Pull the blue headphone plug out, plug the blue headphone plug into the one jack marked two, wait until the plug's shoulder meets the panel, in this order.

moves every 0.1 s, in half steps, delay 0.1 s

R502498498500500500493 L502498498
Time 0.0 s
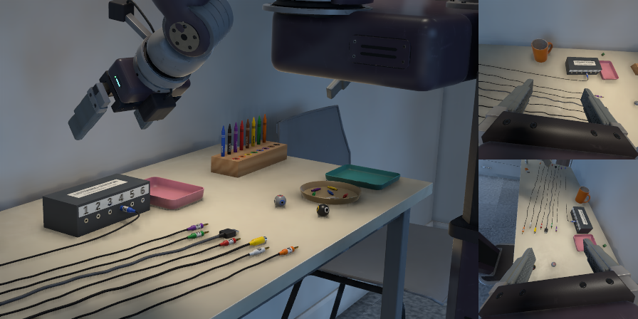C515 R531553586435560453426464557094e570449610 L457556501447564556572500569094e462456459

R493504495498506500500
R477510490498514498493
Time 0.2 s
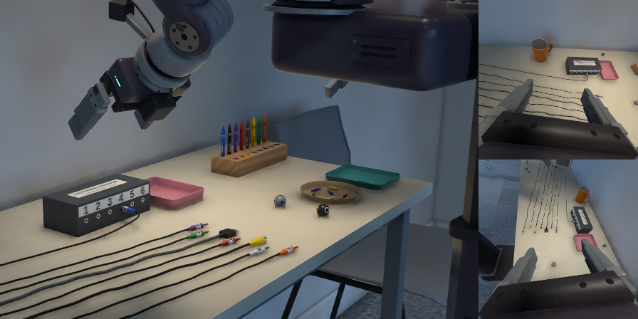C515 R531553586435560454426465557087e570449610 L457556501447564556572499569094e462456459

R461518481497524493500
R447524470496532491493
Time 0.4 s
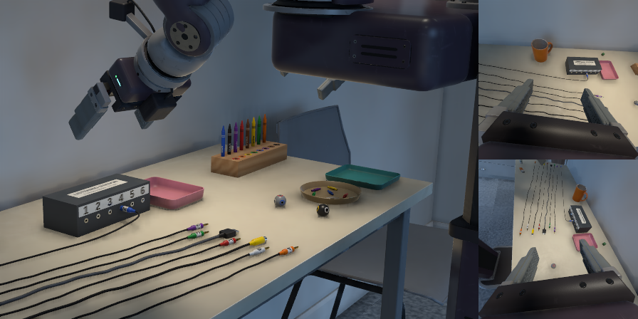C515 R528554585433561457430466562080e568450610 L457556501447564556572500569094e462456459

R442526463494536491500
R442526461494538491494
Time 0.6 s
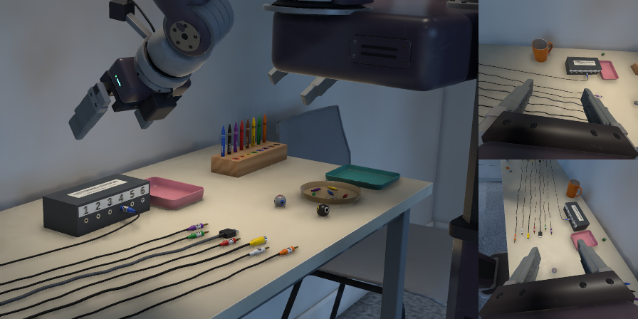C515 R521558582431563464436471571073e562452607 L457556501447564556572500569094e462456459

R444526461496540491500
R444526463496538491493
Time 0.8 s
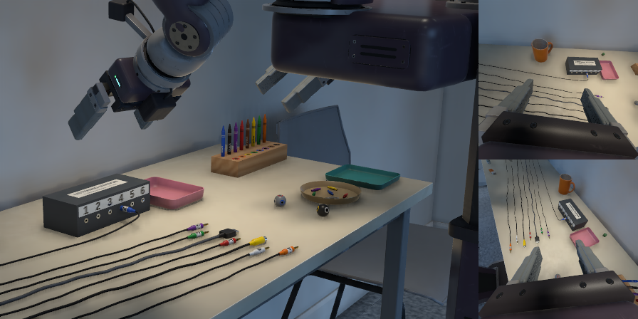C515 R516560579429564470443474578067e554454603 L457556501447564556572500569094e462456459

R446528462496538491500
R444528459496538491493
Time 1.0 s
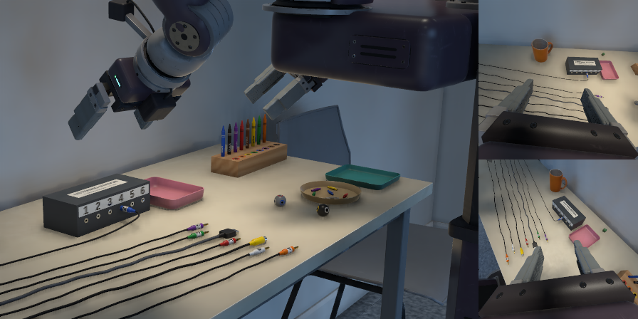C515 R509564574428567481457478587060e544457596 L457556501447564556572500569094e462456459

R446526460496538491500
R446526460494538491493 L502498500
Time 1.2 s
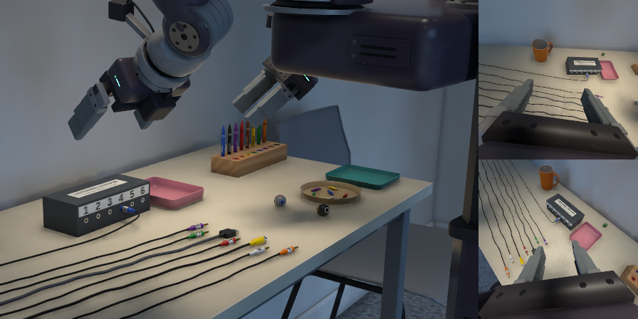C515 R503567570429570490468481593053e535459586 L457556501447564556572500569094e462456459

R448530460494538491500
R446530460494538491493
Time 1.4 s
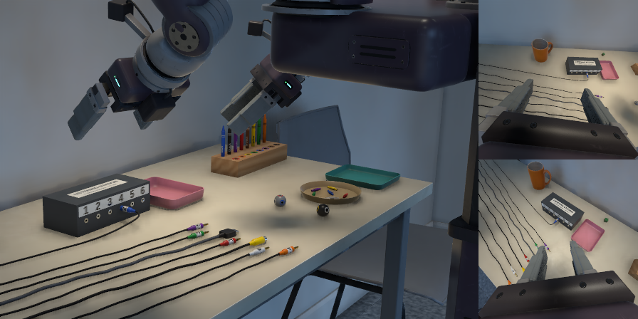C515 R498570567430572496478484596046e528460574 L457556501447564556572499569094e462456459

R448530462494538491500
R450534462494538491493
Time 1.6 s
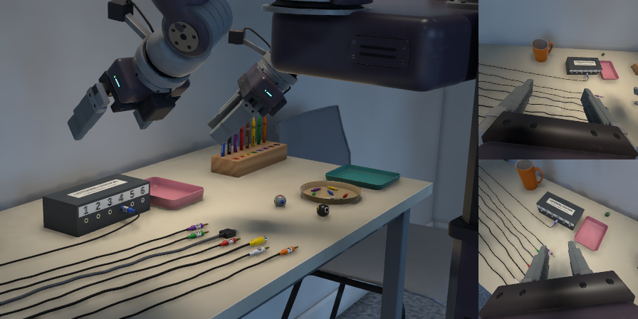C515 R491574562434575506494487599039e523462563 L457556501447564556572499569094e462456459

R450536464494538491500
R451538467494538489493
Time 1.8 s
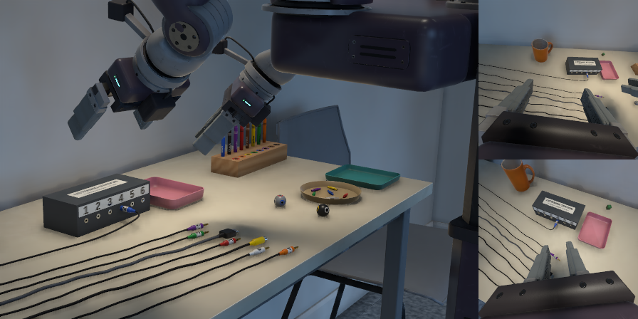C515 R487577560437577512504488599032e520464553 L457556501447564556572499569094e462456459

R452540471494538489500
R454544473494538491500
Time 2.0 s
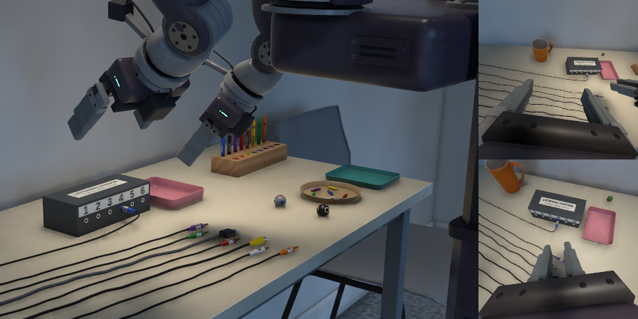C515 R480583556444580520521490597025e517467545 L457556501447564556572499569094e462456459

R455548480494538491500
R458552486494536489500
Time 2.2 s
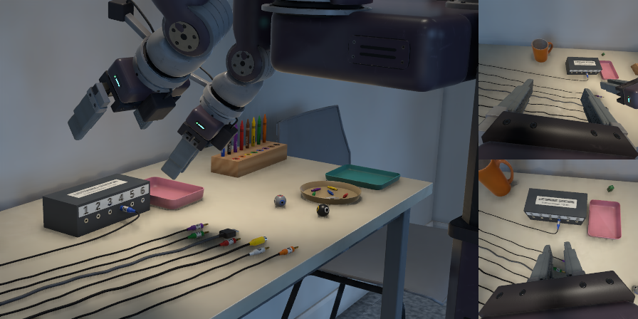C515 R474588553450582526534491593025e515471540 L457556501447564556572499569094e462456459

R465554494494532491500
R471552501495526493500
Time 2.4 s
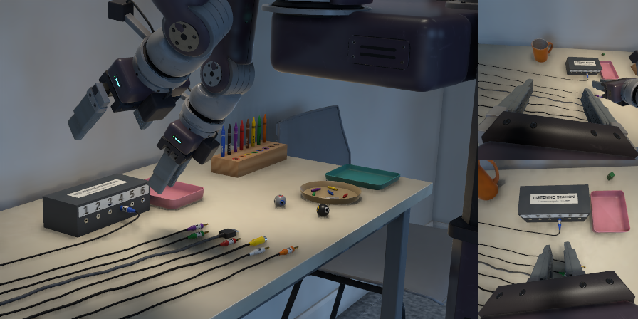C515 R470594552457585531546491588025e512476537 L457556501447564556572499569094e462456459

R479542506497518495500
R488526508498510498500
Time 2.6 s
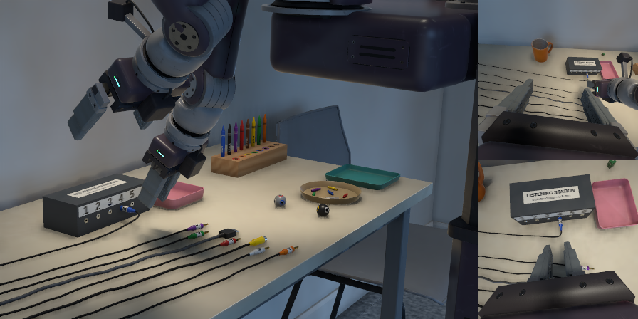C515 R467600552462586533554491584025e510483536 L457556501447564556572499569094e462456459

R495512507
R499504504500502500500
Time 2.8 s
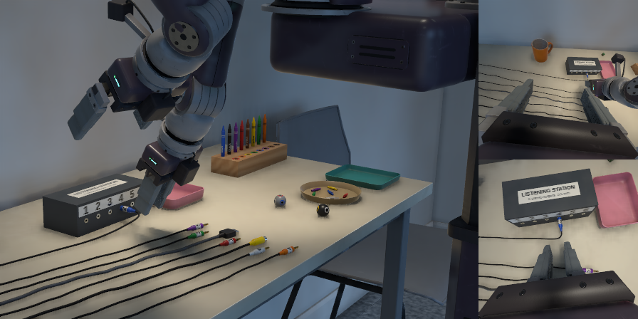C515 R465603553464587534556491582025e509486537 L457556501447564556572499569094e462456459

R502502502
hold
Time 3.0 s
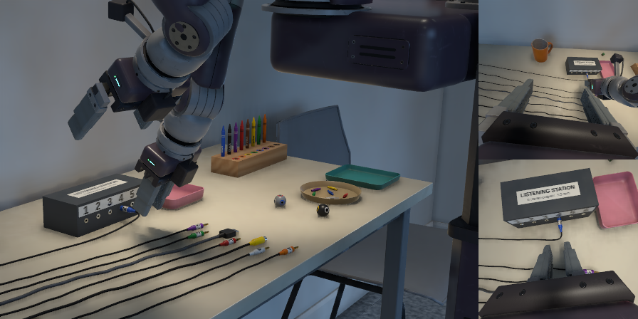C515 R465603553465587534557491582025e509487537 L457556501447564556572499569094e462456459

hold
hold
hold
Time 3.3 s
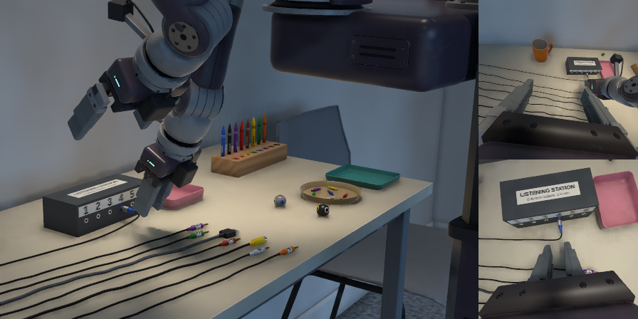C515 R465603554464587534557491582025e509487537 L457556501447564556572499569094e462456459

hold
R504496501
R506496501
hold
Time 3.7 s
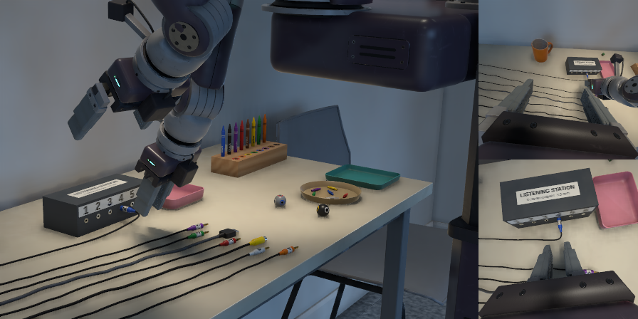C515 R465603554464587534557491582025e509487537 L457556501447564556572499569094e462456459

hold
R500498502
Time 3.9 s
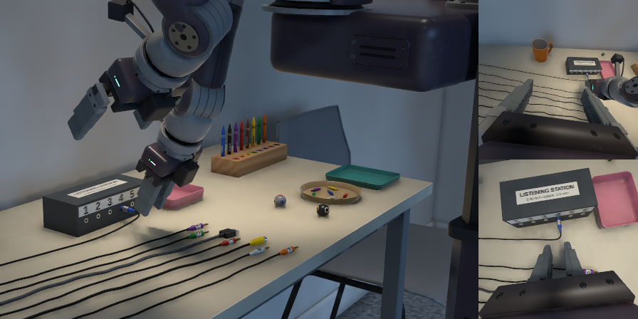C515 R465603554464587534557491582025e509487537 L457556501447564556572499569094e462456459

R491502515
R481508527500498500500
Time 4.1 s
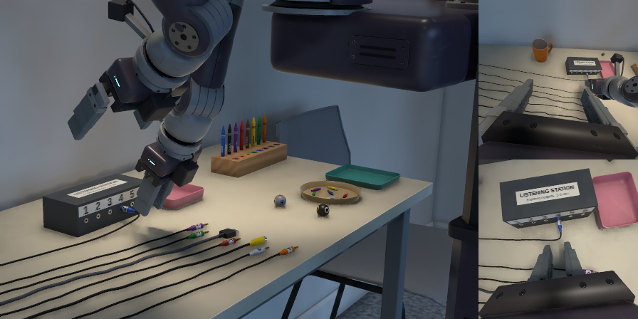C515 R465603554464587534556491582025e509487537 L457556501447564556572499569094e462456459

R473514538
R468516541
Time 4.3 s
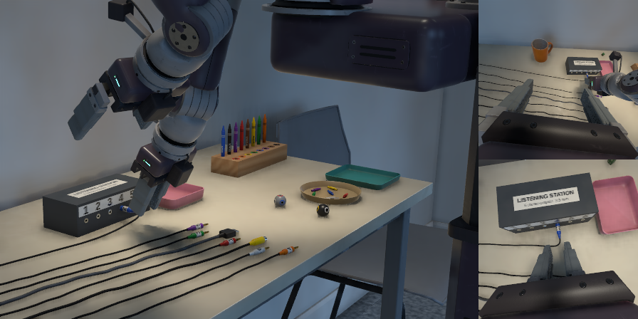C515 R463604556464587534556491582025e508489539 L457556501447564556572499569094e462456459

R474518532500500502500
R484516521
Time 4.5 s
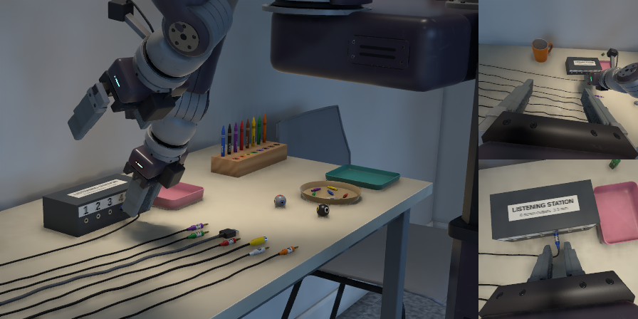C515 R459607562465587534556491582025e507492543 L457556501447564556572499569094e462456459

R494510509
R497502504
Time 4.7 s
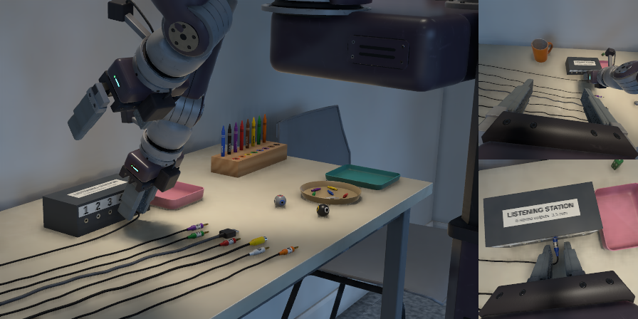C515 R457609564464587534556491582025e507495545 L457556501447564556572499569094e462456459

hold
R502498500
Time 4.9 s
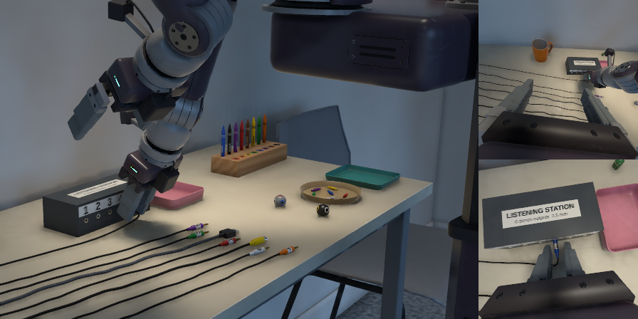C515 R457609564464587534556491582025e507495545 L457556501447564556572499569094e462456459

R504498501500500500475
R502498500
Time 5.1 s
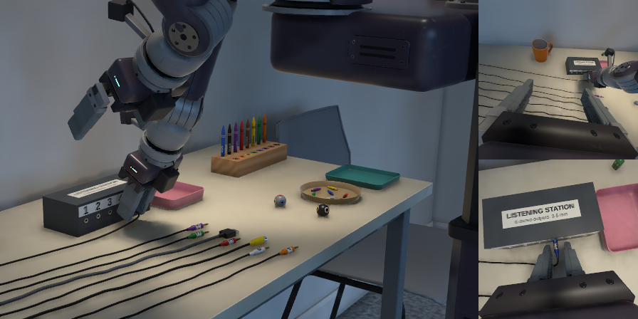C515 R457609564464587534556491582025e507496545 L457556501447564556572499569094e462456459

hold
hold
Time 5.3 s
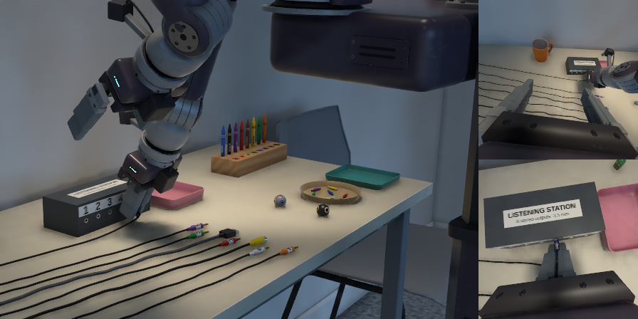C515 R457609563464587533556491583008e507496545 L457556501447564556572499569094e462456459

R506498503
R510498500
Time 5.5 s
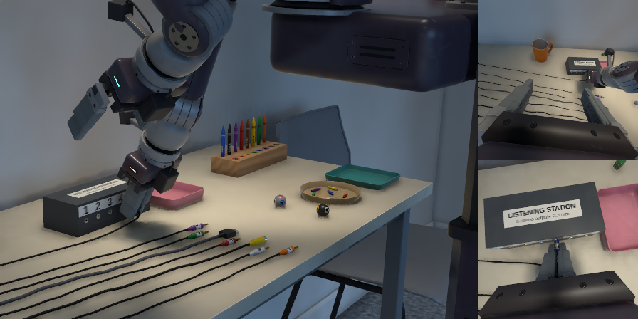C515 R457609563464587533556491583007e507496545 L457556501447564556572499569094e462456459

R515500495
R524500490
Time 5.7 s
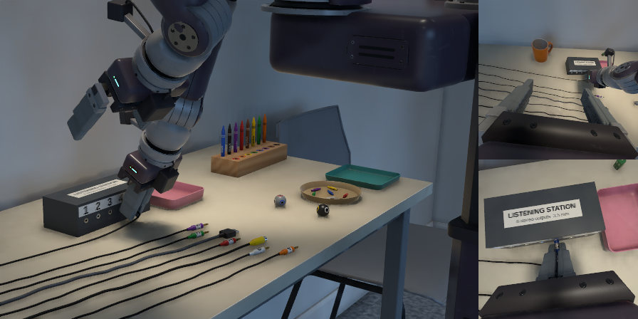C515 R457609563464587533556491583007e507495545 L457556501447564556572499569094e462456459

R531498485
R528498479
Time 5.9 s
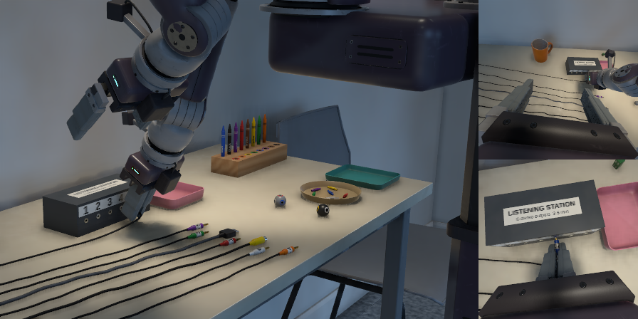C515 R457609563463587534556492583007e508495544 L457556501447564556572499569094e462456459

R517498475
R491498458
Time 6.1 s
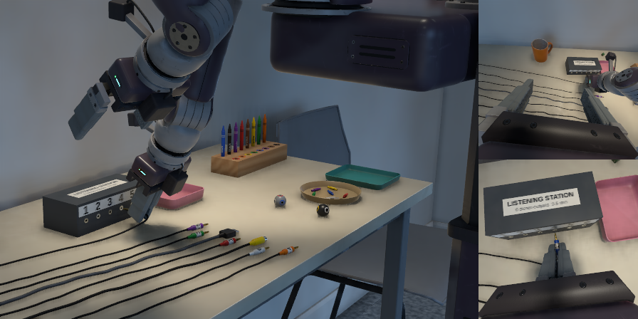C515 R461609560464587534556491583007e508494543 L457556501447564556572499569094e462456459

R474500444
R471498450
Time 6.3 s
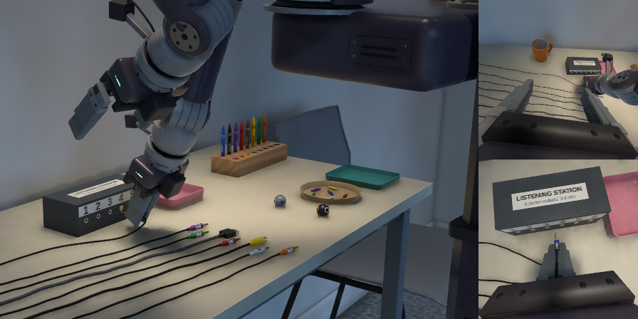C515 R459609555464587534556491582007e508495540 L457556501447564556572499569094e462456459

R476498463
R487498483
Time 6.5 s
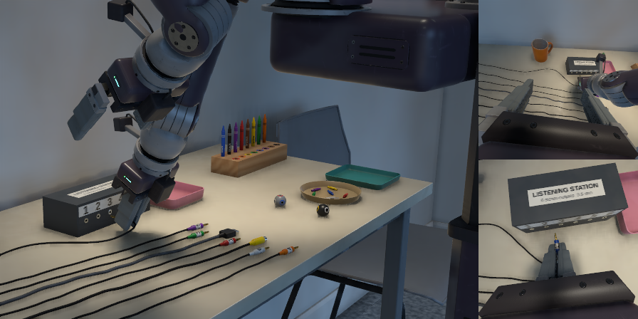C515 R456609550464587534556491582007e508497536 L457556501447564556572499569094e462456459

R492498499
R495496505
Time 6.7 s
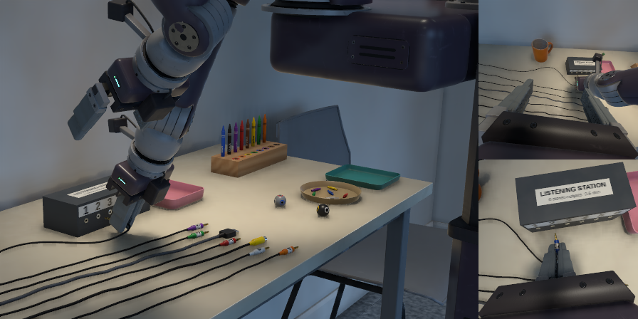C515 R454609549464587534556491582007e508498535 L457556501447564556572499569094e462456459

R497498506
hold
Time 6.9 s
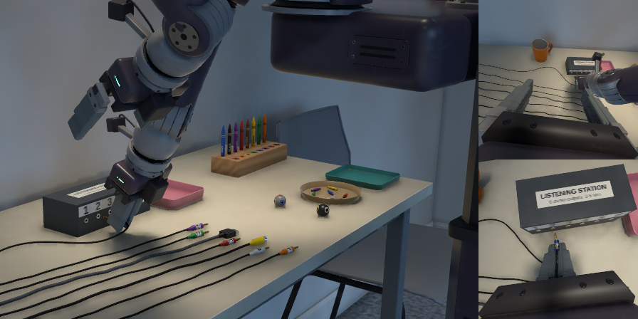C515 R453609549464587534556491582007e508498535 L457556501447564556572499569094e462456459

R500498502
hold
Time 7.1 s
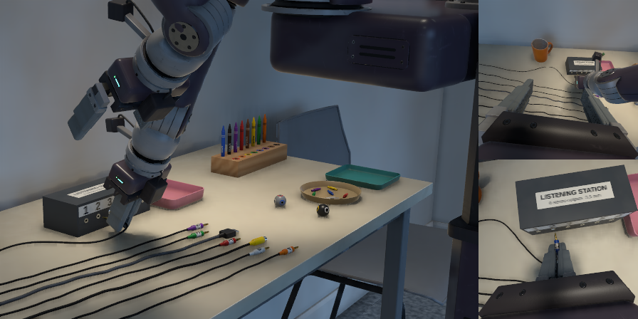C515 R453609549464587534556491582007e508498535 L457556501447564556572499569094e462456459

hold
hold
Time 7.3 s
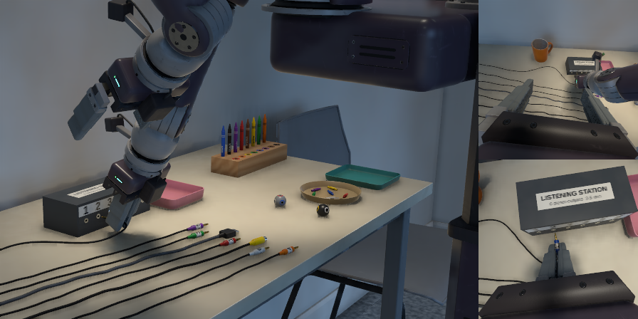C515 R453609550464587534556491582007e508498535 L457556501447564556572499569094e462456459

R500496500
R496496499
R493498503
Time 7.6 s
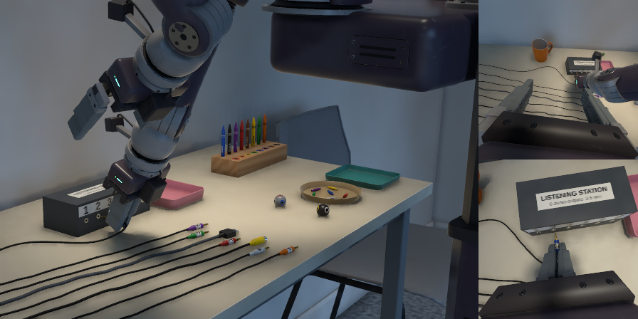C515 R453609550464587534556491582007e508498535 L457556501447564556572499569094e462456459

R493498507
R493498507
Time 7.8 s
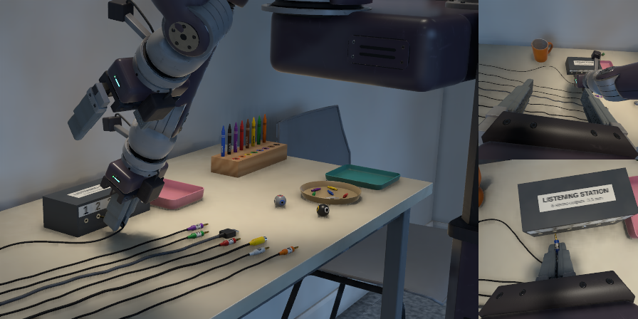C515 R452609550464587534556491582007e508499536 L457556501447564556572499569094e462456459

R493498507
hold
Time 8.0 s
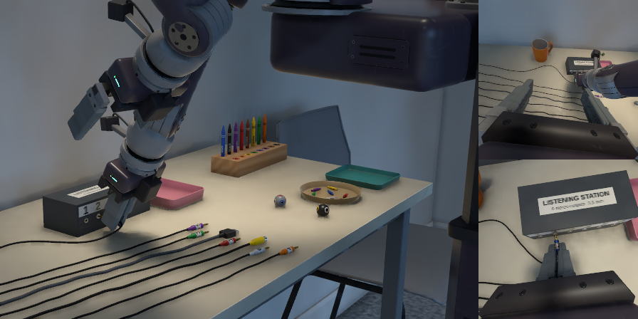C515 R451609550464587534556491582007e508499536 L457556501447564556572499569094e462456459

hold
hold
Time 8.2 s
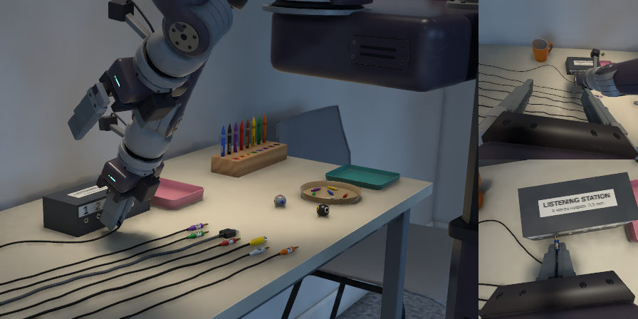C515 R450609551464587534556491582007e508500537 L457556501447564556572499569094e462456459

hold
R495496505
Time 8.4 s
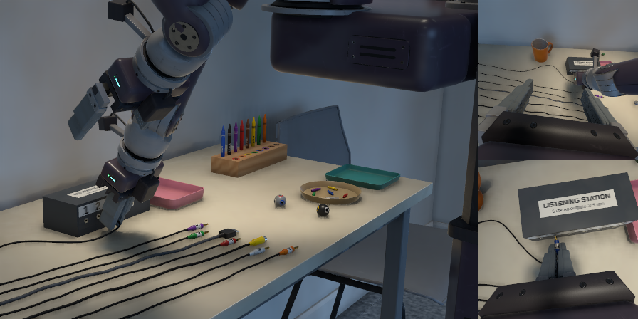C515 R450609551464587534556491582007e508500537 L457556501447564556572499569094e462456459

R488496510
R486496512
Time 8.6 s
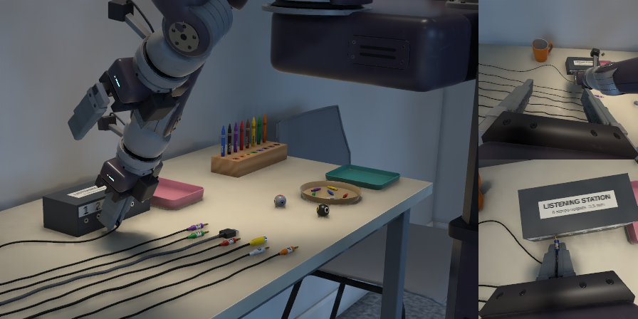C515 R449609551465587534556491582007e508500537 L457556501447564556572499569094e462456459

R486494512
hold
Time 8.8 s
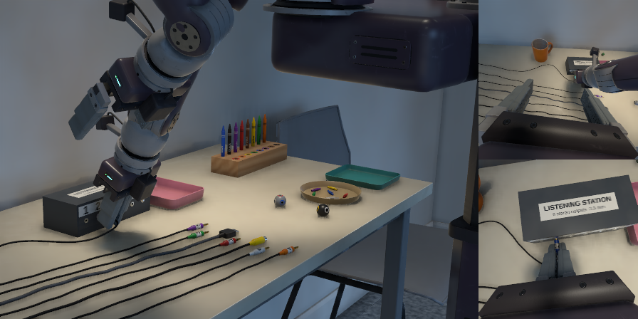C515 R449609552465588533556491583007e508501538 L458556501447564556572499569094e462456459

hold
R497496504
